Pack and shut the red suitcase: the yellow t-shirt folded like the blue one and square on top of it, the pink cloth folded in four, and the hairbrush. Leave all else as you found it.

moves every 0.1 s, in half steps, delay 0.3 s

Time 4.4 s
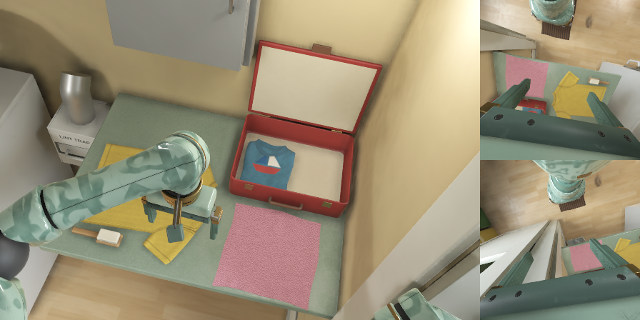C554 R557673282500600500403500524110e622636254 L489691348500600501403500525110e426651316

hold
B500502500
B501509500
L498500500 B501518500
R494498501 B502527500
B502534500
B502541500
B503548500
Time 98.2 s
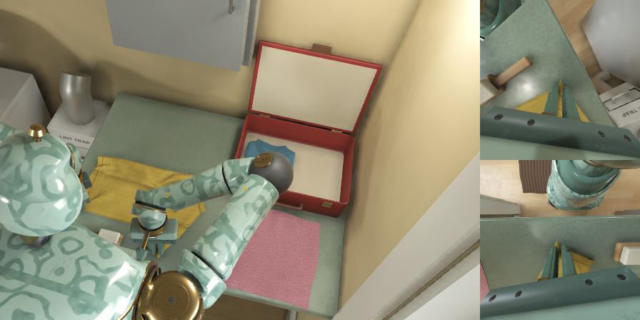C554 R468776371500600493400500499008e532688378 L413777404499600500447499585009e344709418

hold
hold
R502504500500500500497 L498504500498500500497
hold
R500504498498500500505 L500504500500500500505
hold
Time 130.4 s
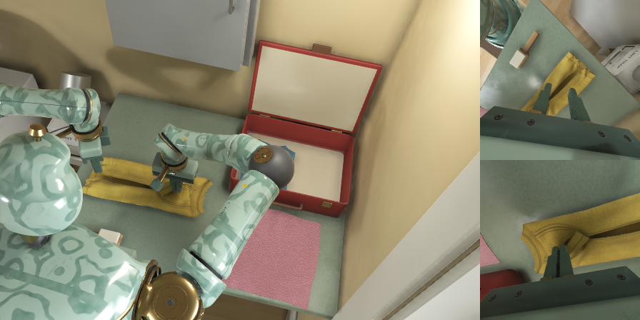C554 R477768414500600499402500521003e531681377 L429740415500600500473500596033e359700422

R504500513477508506500
R504502513478508508500
R503502515478510508500
R504504513481510507500
R504506513481508505500
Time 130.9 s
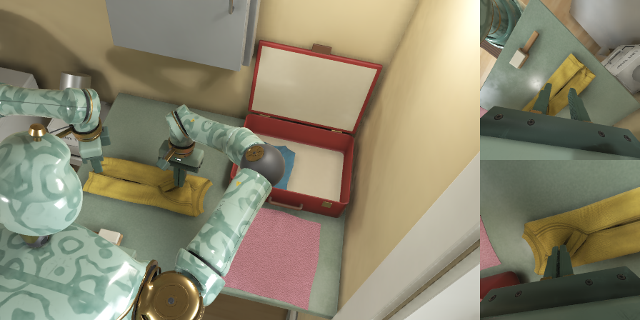C554 R478767418493597477404500528003e528685380 L429740415500600500473500596033e359700422

R504508511483508505500
R505508509485508505500
R503508509487506504500
R503506507489504502500
R501504506491504503500
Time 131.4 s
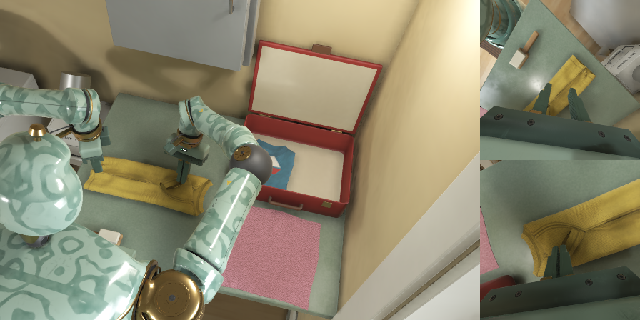C554 R479769422485591461406500535003e522691384 L429740415500600500473500596033e359700422

R501502504
R500502500498502502500
hold
hold
hold
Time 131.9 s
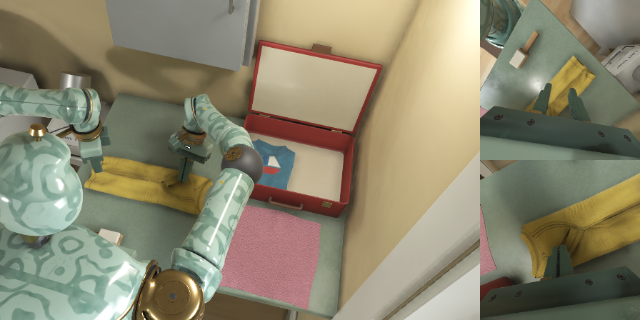C554 R480770423481587454408500539003e518695386 L429740415500600500473500596033e359700422

R498496498502498498500
R499492494
R497488491504498499500
R496486489506496499500
R496484487509496497500
R494484487509496497500
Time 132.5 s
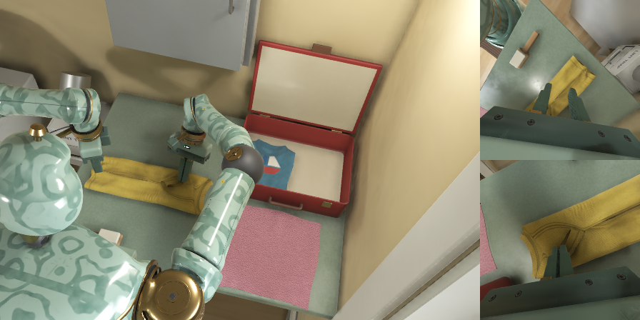C554 R480770423482587455408500538003e519695386 L429740415500600500473500596033e359700422

R495484483509494497500
R495482481509494495500
R492480478511494496500
R492480478513494496500
R490482476513492496500
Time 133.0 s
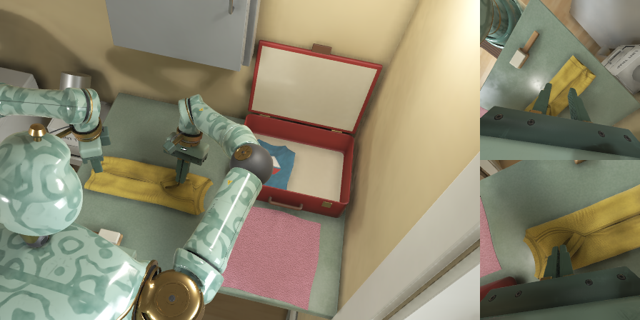C554 R479766420485591461406500534003e523690384 L429740415500600500473500596033e359700422

R490482474511492496500e513472486
R489484470511492496500e511470486
R489484470511494496500
R488486467511494498500
R488488467506494499500
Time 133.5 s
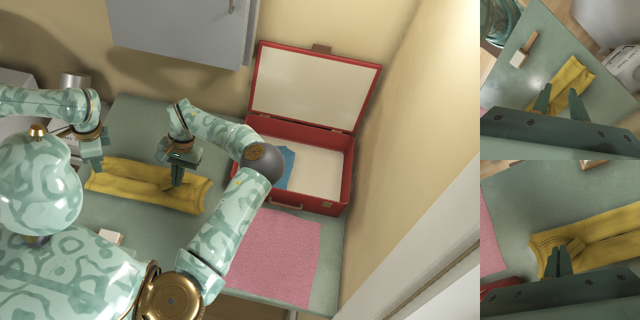C554 R476761414491595470404500528003e527683380 L429740415500600500473500596033e359700422

R486488465504494499500
R486488465506494499500
R486490463506492499500
R486492465504494499500
R486494467504496499500
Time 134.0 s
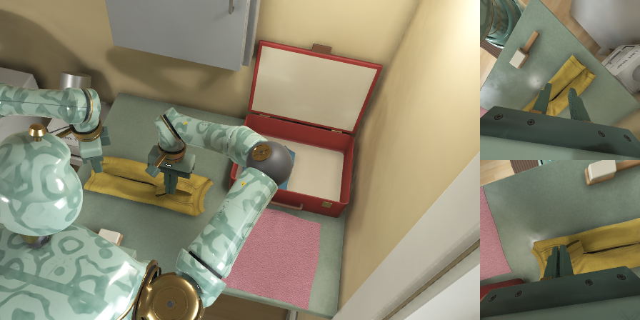C554 R473758405495597478403500522003e530677376 L429740415500600500473500596033e359700422

R487498469504496501500
R491502470
R493508472500498500500
R492512476
R492512478
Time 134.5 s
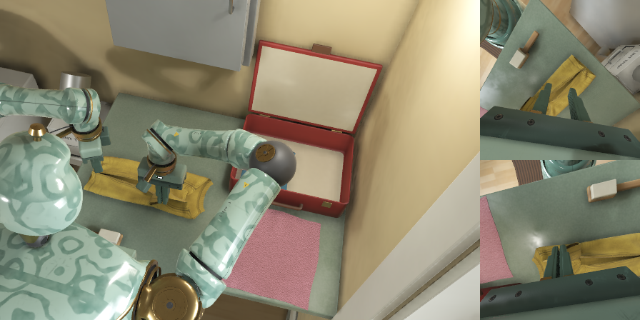C554 R470756397497598483402500518003e531675375 L429740415500600500473500596033e359700422

R495512483
R496510487
R497506491
hold
hold
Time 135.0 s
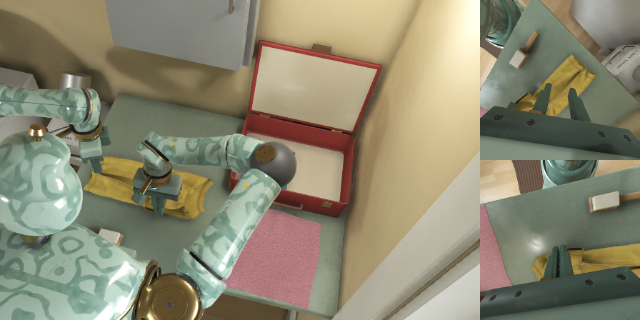C554 R468759391497598483401500517003e531676375 L429740415500600500473500596033e359700422

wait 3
R499502496
R497504491
R496506487
R497508483
R497512481
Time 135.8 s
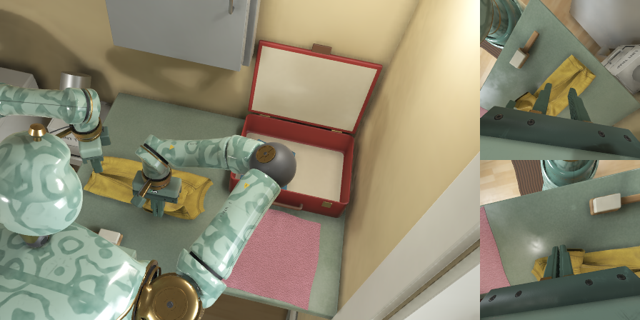C554 R467760390497598483401500517003e531677375 L429740415500600500473500596033e359700422

R495512481
R495512481
R495510483
R496508487
R498506489
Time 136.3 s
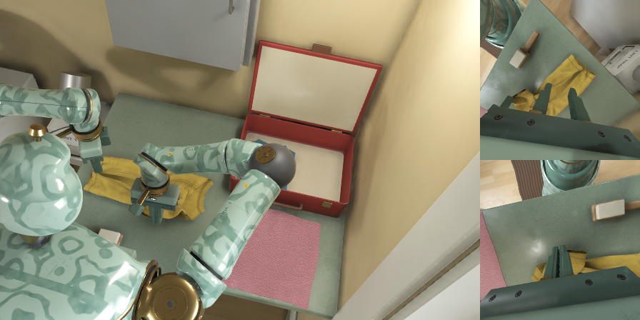C554 R466763385497598483401500517003e531678376 L429740415500600500473500596033e359700422

hold
hold
hold
hold
hold
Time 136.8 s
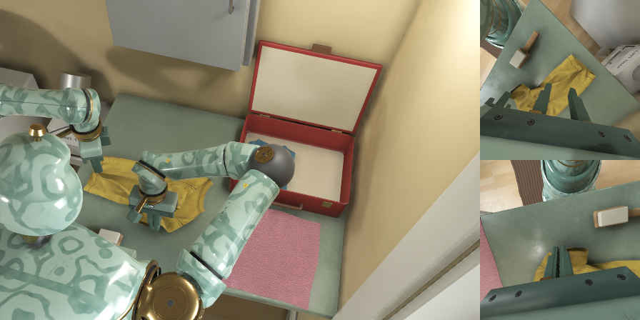C554 R466765382497598483401500517003e531679376 L429740415500600500473500596033e359700422

R501496504
R503492509
R502490511
R504488513
R505486515
R505486517
R507486519
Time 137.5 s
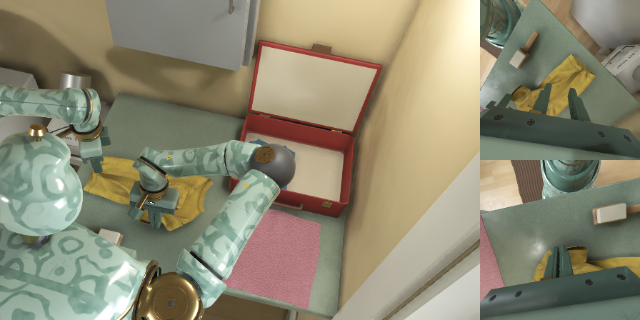C554 R466764384497598483401500517003e531679376 L429740415500600500473500596033e359700422

R507488519500502500500
R507488519496504499500
R507488519494506501500
R506488521493508503500
R506490521491508503500
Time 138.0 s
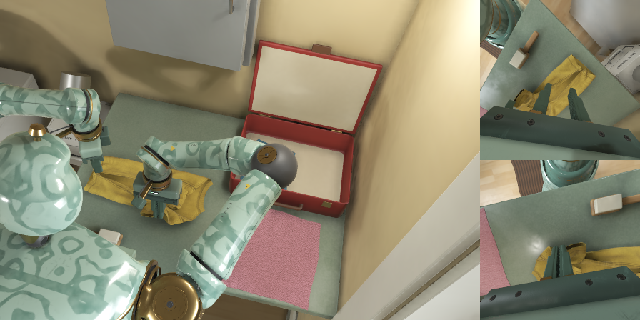C554 R468760390497598482402500518003e532677375 L429740415500600500473500596033e359700422

R506492523492506501500
R506498523492506501500
R508504526494504501500
R511510528494502501500
R511516528494500501500
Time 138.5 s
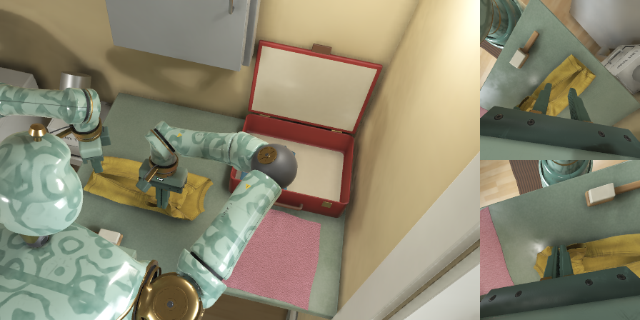C554 R470758396494597475403500524003e532677375 L429740415500600500473500596033e359700422

R509518528494500501500
R507518528493500503500
R508516526493502503500
R508516524491506503500
R506514521491508503500
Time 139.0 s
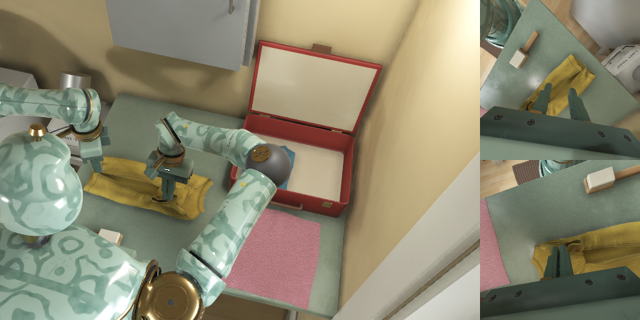C554 R472762403492595469403500525003e530681378 L429740415500600500473500596033e359700422

R507512519491508503500
R505512517491508503500
R505510515491508503500
R503510515491506503500
R504508513493506503500
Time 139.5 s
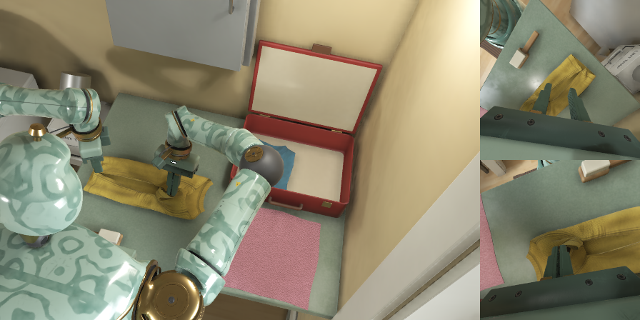C554 R474765409487591462405500531003e527686381 L429740415500600500473500596033e359700422

R504508511493506503500
R503506509494506501500
R503506509496504501500
R501504506496504501500
R501504504
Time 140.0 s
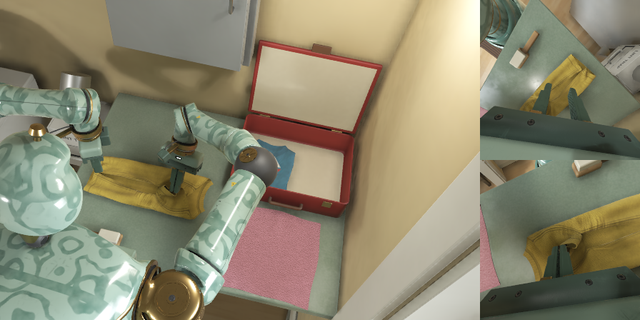C554 R475768413483588456407500536003e525691383 L429740415500600500473500596033e359700422

hold
hold
R500498500
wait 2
R500502502
R501504504
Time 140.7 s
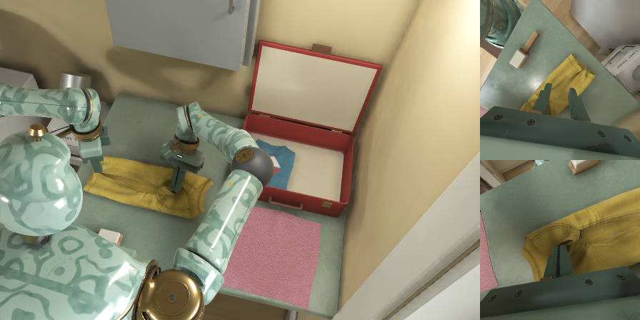C554 R476769415481587454408500538003e523693384 L429740415500600500473500596033e359700422

R501506504
R501506504500502500510
R500504502500502500506
R500500500500500500503
hold
